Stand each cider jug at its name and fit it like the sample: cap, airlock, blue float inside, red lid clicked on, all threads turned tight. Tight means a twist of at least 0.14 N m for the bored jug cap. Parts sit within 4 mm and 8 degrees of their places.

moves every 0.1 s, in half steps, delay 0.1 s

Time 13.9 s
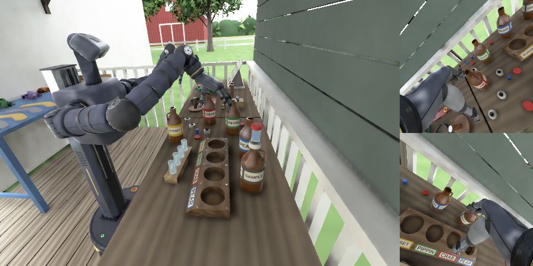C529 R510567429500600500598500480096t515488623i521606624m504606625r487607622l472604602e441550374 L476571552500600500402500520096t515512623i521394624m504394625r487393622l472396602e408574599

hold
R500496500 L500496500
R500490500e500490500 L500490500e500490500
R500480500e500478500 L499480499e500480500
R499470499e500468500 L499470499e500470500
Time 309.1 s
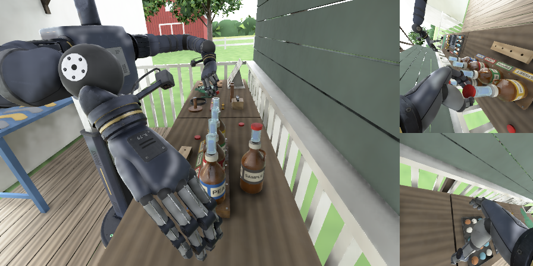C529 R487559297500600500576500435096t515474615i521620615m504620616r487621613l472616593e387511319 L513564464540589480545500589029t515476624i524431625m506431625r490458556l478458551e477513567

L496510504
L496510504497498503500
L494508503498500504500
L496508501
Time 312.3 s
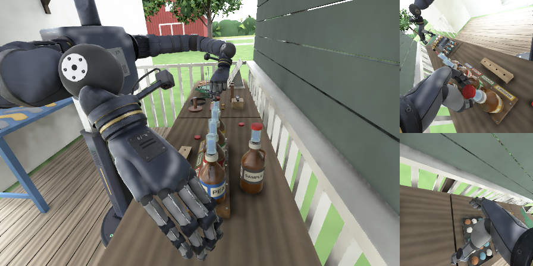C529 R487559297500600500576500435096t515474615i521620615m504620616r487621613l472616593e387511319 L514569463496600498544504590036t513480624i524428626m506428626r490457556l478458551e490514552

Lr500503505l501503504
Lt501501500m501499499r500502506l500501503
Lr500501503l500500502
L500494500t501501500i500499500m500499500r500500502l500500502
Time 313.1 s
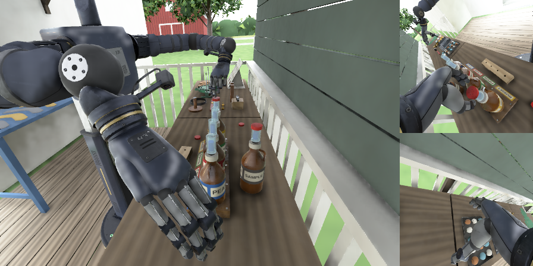C529 R487559297500600500576500435096t515474615i521620615m504620616r487621613l472616593e387511319 L515563464496600498541504591046t515484624i524423626m506422625r490460564l478460557e490513553

L535492555501448499500r500500502
L540524564501442499500
L543544567500440500500l500501501
L544552566500438500500
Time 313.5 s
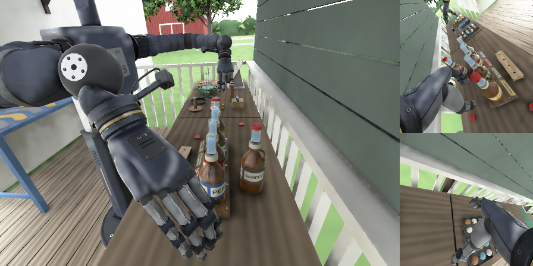C529 R487559297500600500576500435096t515474615i521620615m504620616r487621613l472616593e387511319 L523563477498600497502503600047t515484624i524422626m506422625r490460566l479460559e481512563

L543558564501438499500
L541562565501440499500
L541566565501440499500
L541570565501438499500
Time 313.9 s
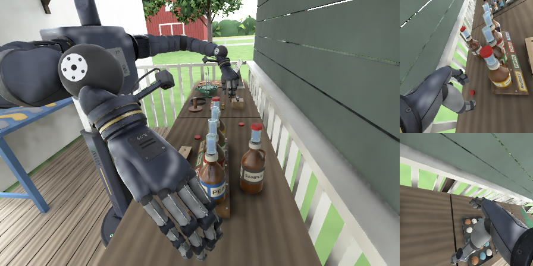C529 R487559297500600500576500435096t515474615i521620615m504620616r487621613l472616593e387511319 L533576491499600497456502590047t515485624i524422626m506422625r490460566l478461559e472514571

L543572564501438499500
L543574564501438499500e500502503
L543576564501438499500
L545576564501438499500
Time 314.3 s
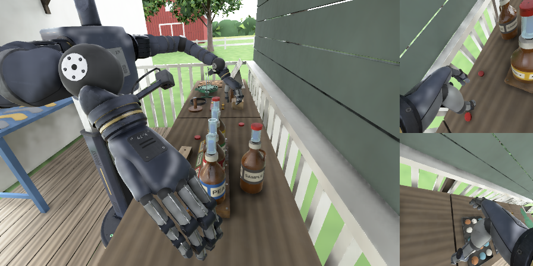C529 R487559297500600500576500435096t515474615i521620615m504620616r487621613l472616593e387511319 L542592506501600498420502560047t515485624i524422626m506421625r490460566l478461559e469515573

L544582566501438501500
L545584564501438501500
L545586564503438500500
L544586563503438500500
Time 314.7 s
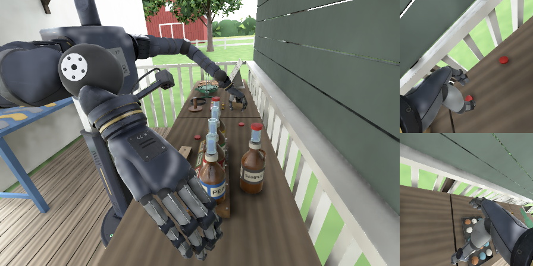C529 R487559297500600500576500435096t515474615i521620615m504620616r487621613l472616593e387511319 L552610520500600499401500517047t515485624i524422626m506421625r490460566l478461559e473520570

L543586561501440499500
L539582554501448499500
L528566539503460500500
L517544525503474500500e521526467
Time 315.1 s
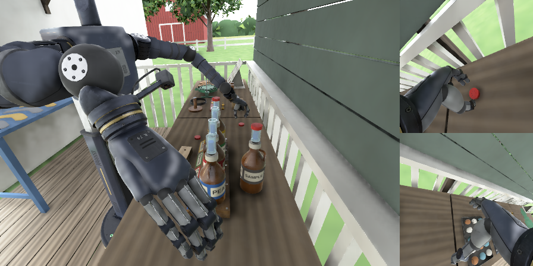C529 R487559297500600500576500435096t515474615i521620615m504620616r487621613l472616593e387511319 L560629533500600499403500476047t515485624i524422626m506421625r490460566l478461559e480530561

L508522512
L503508503
L499502499500500500500
hold
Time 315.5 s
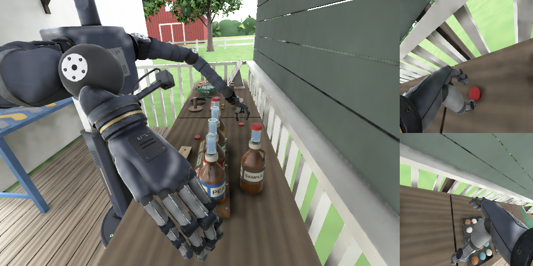C529 R487559297500600500576500435096t515474615i521620615m504620616r487621613l472616593e387511319 L562633535500600500405500469047t515485624i524422626m506421625r490460566l478461559e483533556

hold
L501510499
L499522499
L499530499
L499532499
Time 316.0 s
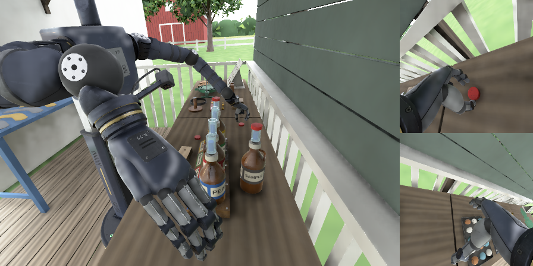C529 R487559297500600500576500435096t515474615i521620615m504620616r487621613l472616593e387511319 L562636535500600500405500469047t515485624i524422626m506421625r490460566l478461559e483535555

L499528499
L500520500
L500510500
hold
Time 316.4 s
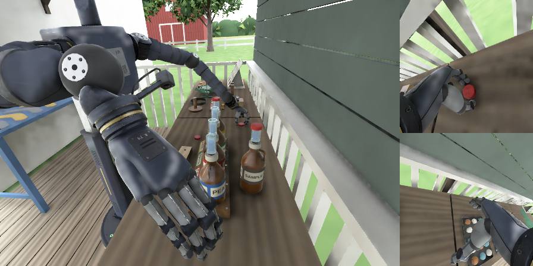C529 R487559297500600500576500435096t515474615i521620615m504620616r487621613l472616593e387511319 L561642535500600500405500469047t515485624i524422626m506421625r490460566l478461559e484539552

hold
Lt500492500i500509500m500508500
Lt500488500i500512500m500512500
Lt500488500i500511500m500512500
Lt500495499i500503499m500502499
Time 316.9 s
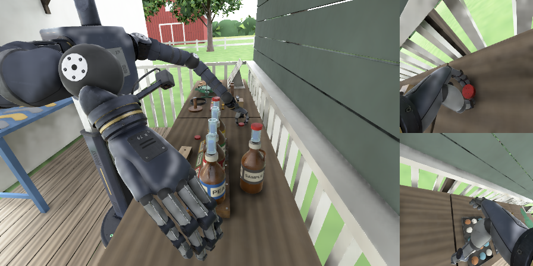C529 R487559297500600500576500435096t515474615i521620615m504620616r487621613l472616593e387511319 L562642535500600500405500469035t515479624i524429626m506428625r490460566l478461559e484539552

Lt501485496i499506498m500504497r500500497l501499498
Lt502476493i498510497m499509496
Lt503476493i498512497m499511496r500500497l501499497
Lt503476493i498514496m500513496r500500497
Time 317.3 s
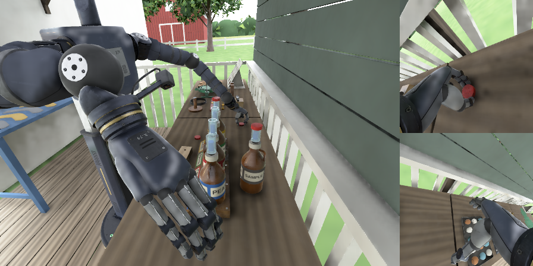C529 R487559297500600500576500435096t515474615i521620615m504620616r487621613l472616593e387511319 L562642535500600500405500468030t515476624i524431625m506429625r490460564l479461558e484539552

Lr500500497l500500498
Lr500500497l500500498
Lt502475492r500500497l500500498
L500486500
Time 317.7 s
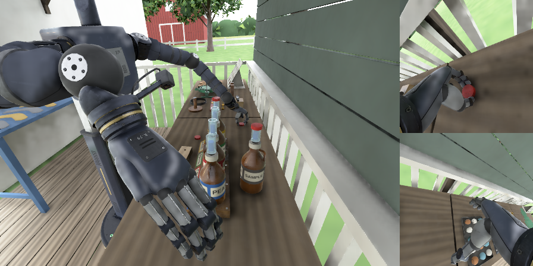C529 R487559297500600500576500435096t515474615i521620615m504620616r487621613l472616593e387511319 L561642535500600500405500469030t515476624i523431625m506430625r490460561l479460555e484539552

L499460499r500499497l500499498
L496432493501502501500
L490408480503506500500e489442538
L482394462504512502500r500499499l500499498
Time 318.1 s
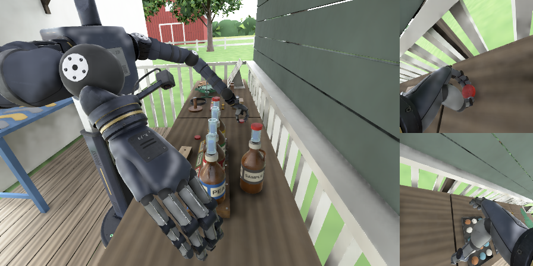C529 R487559297500600500576500435096t515474615i521620615m504620616r487621613l472616593e387511319 L561634534500600501405500469030t515476624i524431625m506430625r490459558l478459553e483534556

L474396448506518503500
L470402438508524503500
L466408431508526503500r499499499
L463412425510526502500
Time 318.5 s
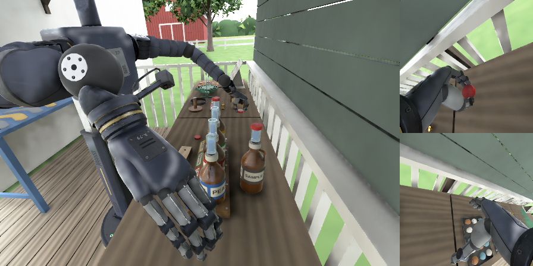C529 R487559297500600500576500435096t515474615i521620615m504620616r487621613l472616593e387511319 L556611524500600505402501482030t515476624i524431625m506430625r490458557l478458551e479523564

L461416422510528502500
L460420418510530502500
L458424416511530500500e513478491
L457428412511532500500e524478478
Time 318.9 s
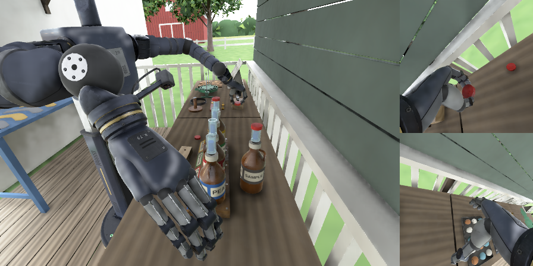C529 R487559297500600500576500435096t515474615i521620615m504620616r487621613l472616593e387511319 L547592507501599513400500503030t515476624i524431625m506430625r490458556l478458551e478519565

L456432410511532500500
L454436409511532498500
L454438406511534498500
L452440406511534498500
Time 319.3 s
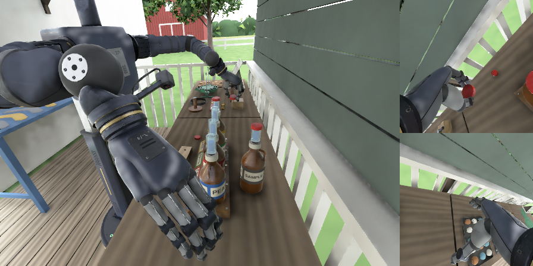C529 R487559297500600500576500435096t515474615i521620615m504620616r487621613l472616593e387511319 L538576488506598521404501527030t515476624i524431625m506430625r489458556l478458551e484515560

Re500500500 L450444405510534496500e541476444
L450448402510534493500e542470437
L449452400510536493500
L446458400510536493500
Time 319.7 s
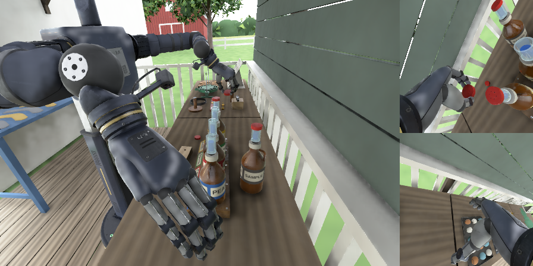C529 R487559297500600500576500435096t515474615i521620615m504620616r487621613l472616593e387512319 L527564466517595526414501552030t515476624i524431625m506430625r489458556l478458551e493510547

L446466397510538493500
L445482399510538491500
L447502402509536489500e527486405
L457522420506528492500
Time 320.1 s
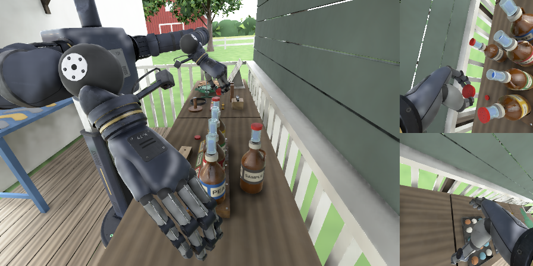C529 R487559297500600500576500435096t515474615i521620615m504620616r487621613l472616593e387512319 L516556444530591528433500574030t515476624i524431625m506430625r489458556l478458551e501506528

L476536454503516497500t504475493r500499500
L489536483500508500500
L499520499
L500506503
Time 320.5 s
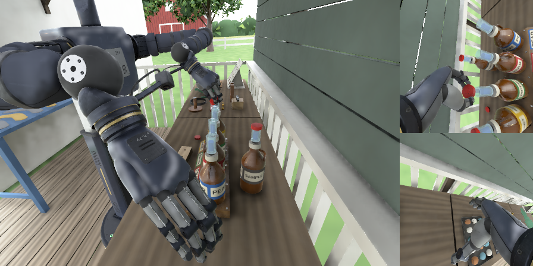C529 R487559297500600500576500435096t515474615i521620615m504620616r487621613l472616593e387512319 L509563432538589526444499583030t515476624i524431625m506430625r490457556l478458551e504507516

hold
hold
hold
hold
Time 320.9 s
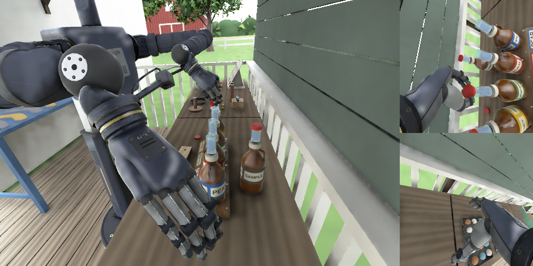C529 R487559297500600500576500435096t515474615i521620615m504620616r487621613l472616593e387512319 L509563432538589525444500583030t516476624i524431625m506430625r490457556l478458551e504508516

hold
hold
L500500500t502475492
L499502499
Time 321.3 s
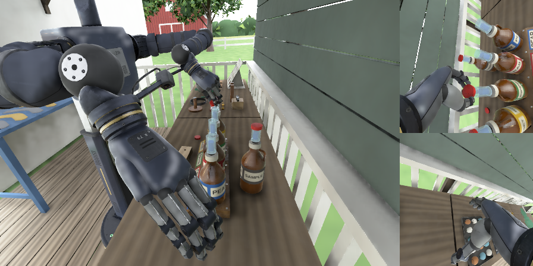C529 R487559297500600500576500435096t515474615i521620615m504620616r487621613l472616593e387512319 L509563432538589525444500583030t516476624i524431625m506430625r490457556l478458551e504508516

L496506498
L493508498
L492508500
L492508500
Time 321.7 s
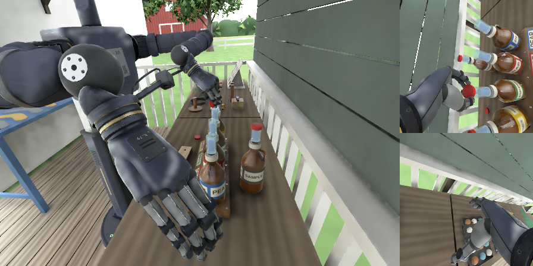C529 R487559297500600500576500435096t515474615i521620615m504620616r487621613l472616593e387512319 L509565432538589525444500583030t516476624i524431625m506430625r490457556l478458551e504509516

L493508498
L499510499
L501508501
L504504504
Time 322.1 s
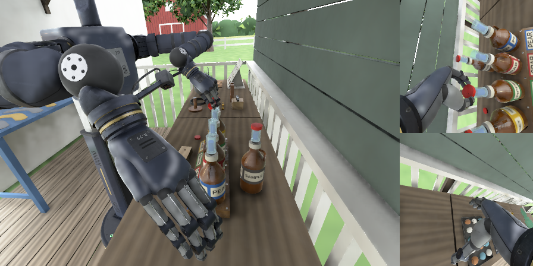C529 R487559297500600500576500435096t515474615i521620615m504620616r487621613l472616593e387512319 L507567431538589525444500583030t516476624i524431625m506430625r490457556l478458551e504510515

L507502507499500501500
L510500507497500506500
L508498506493500510500
L507500505488500516500t501475492i499513497
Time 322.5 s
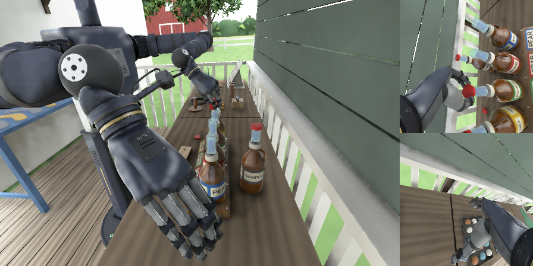C529 R487559297500600500576500435096t515474615i521620615m504620616r487621613l472616593e387512319 L509567433536590524444500583030t516476624i524431625m506430625r490457556l478458551e504511517

L508502506485500522500
L508500506483500523500
L505502506485500525500
L507502505485500525500
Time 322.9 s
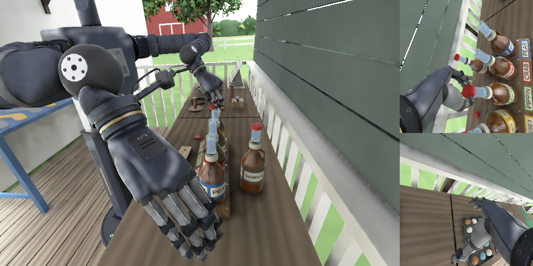C529 R487559297500600500576500435096t515474615i521620615m504620616r487621613l472616593e387512319 L510568433522597514444500583029t514476624i525431625m507430625r490457556l478458551e502513526

L507502505483500523500e489502535
L506502503483500523500
L503502503488500516500
L500504500494500508500
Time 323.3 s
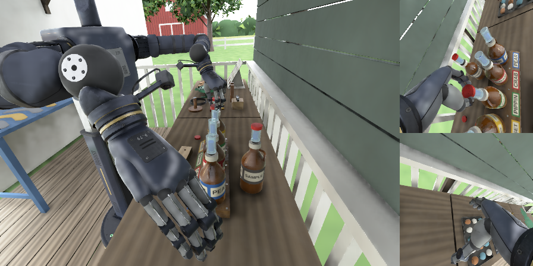C529 R487559297500600500576500435096t515474615i521620615m504620616r487621613l472616593e387512319 L511568434503600503444500583029t514476624i525431625m507430625r490457556l478458551e500514533

L499506499
hold
L497500500
hold
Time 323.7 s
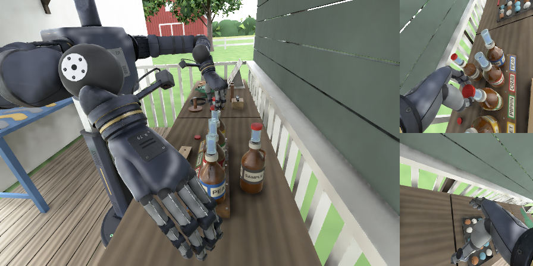C529 R487559297500600500576500435096t515474615i521620615m504620616r487621613l472616593e387512319 L510569433500600500444500583029t514476624i525431625m507430625r490457556l478458551e499515535

Lt504475492m499512496
hold
Lt503481495i498510497m499509497
Lt500494499i499504499m500503499
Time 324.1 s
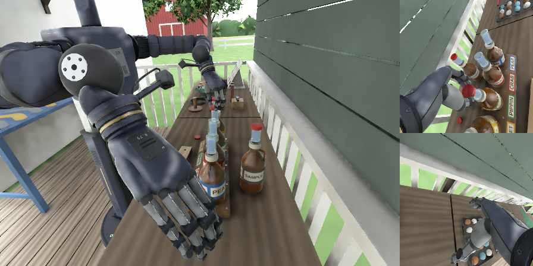C529 R487559297500600500576500435096t515474615i521620615m504620616r487621613l472616593e387512319 L510569433500600500444500583029t515475624i525431626m506430625r490457556l478458551e499515535

Lt499501500i500499500m501499500
Lt499502500i500498500m501498500
Lt500502500i500497500m501497500
Lt500503500i500496500m500496500
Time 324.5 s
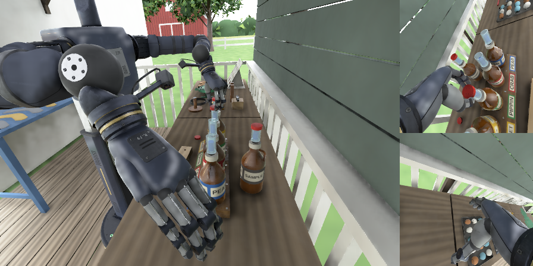C529 R487559297500600500576500435096t515474615i521620615m504620616r487621613l472616593e387512319 L510569433500600500444500583034t514478624i524429626m507428625r490457556l478458551e499515535

Lt500505500i500495500m500495500r500502503l501502504
Lm500497500r501503504l500501503
Lt501502500r500500505l501502506
L500500500i499499500r500500503l500500503
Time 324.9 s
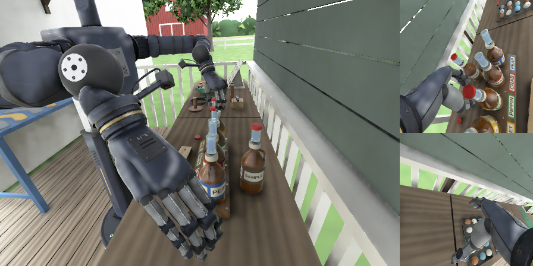C529 R487559297500600500576500435096t515474615i521620615m504620616r487621613l472616593e387512319 L510569433500600500444500583043t514482624i524424626m507423625r490459559l478460553e499515535

L500496500t501501500i499499500r500500502l500500503
L500480500t500501500r500500502l500500502
L498460504500502500500t500502500i500498500m500498500r500500502
L490446528500512500500r500500502
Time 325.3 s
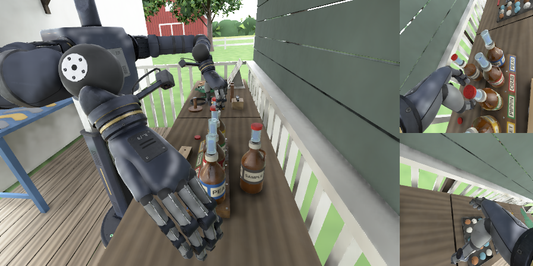C529 R487559297500600500576500435096t515474615i521620615m504620616r487621613l472616593e387512319 L510567433500600500444500583045t515483624i524423625m507423625r490459562l478460557e499514535

L479446554500524500500r500500502l501500501
L470474582500538500500
L465506600500546500500r500500502
L463532605500548500500r500501501l500501501
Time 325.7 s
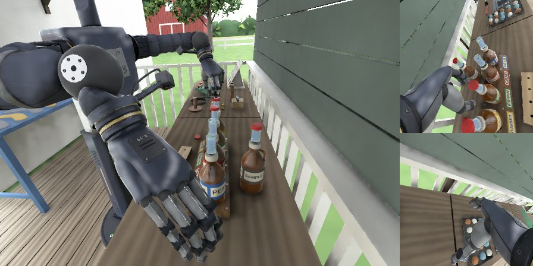C529 R487559297500600500576500435096t515474615i521620615m504620616r487621613l472616593e387512319 L506558444500600500460500592048t515485624i524422625m507421625r490459565l479460559e493511547

L463548599500546500500r500501501
L465558592501544501500
L468566589501542501500
L470574585501540501500
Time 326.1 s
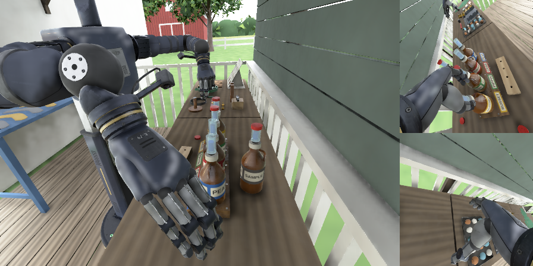C529 R487559297500600500576500435096t515474615i521620615m504620616r487621613l472616593e387512319 L498567466501600500494500600048t515485624i524422625m507421625r490460566l479461560e477515566

L473580580500538500500
L474586573500534500500
L476592566500532500500
L479596557500528500500
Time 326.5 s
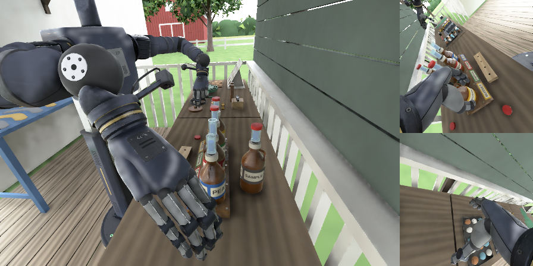C529 R487559297500600500576500435096t515474615i521620615m504620616r487621613l472616593e387512319 L492585484500600500522500598048t515485624i524422625m507421625r490460566l479461560e466516575

L484600550501524499500
L487606539501520499500e520514487
L489610532500516500500
L493608522500510500500
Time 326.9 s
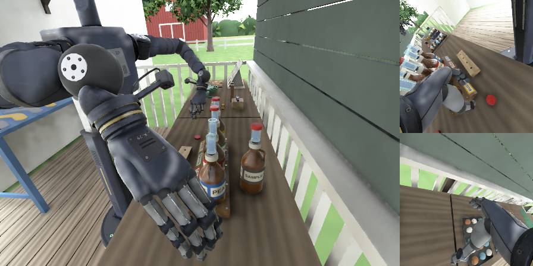C529 R487559297500600500576500435096t515474615i521620615m504620616r487621613l472616593e387512319 L488607495500600500539500592048t515485624i524422625m507421625r490460566l479461560e466519574

L495602513500506500500
L498580504
L499556501
L500528500501500499500
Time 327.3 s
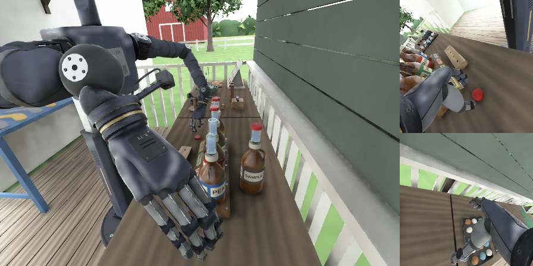C529 R487559297500600500576500435096t515474615i521620615m504620616r487621613l472616593e387511319 L487629499500600500544500590048t515485624i524422625m507421625r490460566l479461560e473527569

L500510500
hold
hold
hold
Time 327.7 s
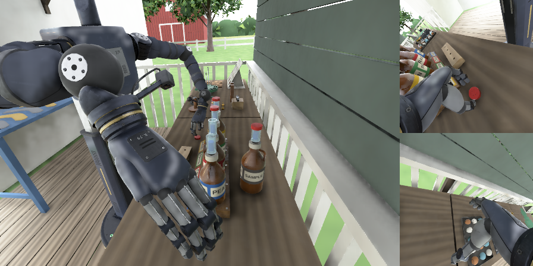C529 R487559297500600500576500435096t515474615i521620615m504620616r487621613l472616593e387511319 L487633499500600500544500590048t515485624i524422625m507421625r490460566l479461560e474529567

L500510500
L499522499
L499528499
L500530500
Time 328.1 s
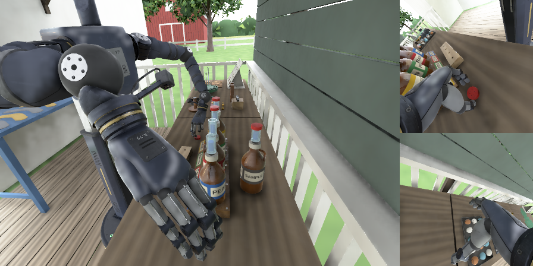C529 R487559297500600500576500435096t515474615i521620615m504620616r487621613l472616593e387511319 L487636498500600500544500590048t515485624i524422625m507421625r490460566l479461560e474531566

L500528500
L500520500
L499510501
hold
